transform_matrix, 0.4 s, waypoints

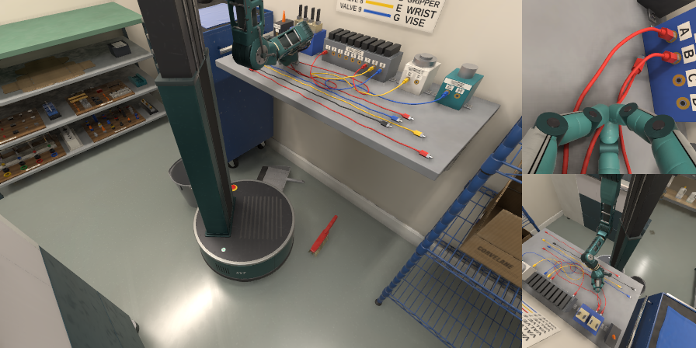R 224 389 896, 15 80 -58, 91 12 41, 0, tips 0 -7 152, 5 3 153, -6 3 153. Base. Camera 162 -794 1391, -5 69 -72, 100 4 -3
matrix: -0.393 0.906 0.155 0.224 0.586 0.117 0.802 0.389 0.709 0.406 -0.577 0.896; gripper: 0.000; thumb: 0.000 -0.007 0.152; index: 0.005 0.003 0.153; middle: -0.006 0.003 0.153
base: 0.000 0.000 0.000

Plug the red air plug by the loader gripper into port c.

matrix: -0.398 0.904 0.159 0.228 0.571 0.109 0.813 0.375 0.718 0.414 -0.560 0.912; gripper: 0.010; thumb: 0.000 0.008 0.144; index: -0.014 -0.008 0.139; middle: 0.013 -0.008 0.140
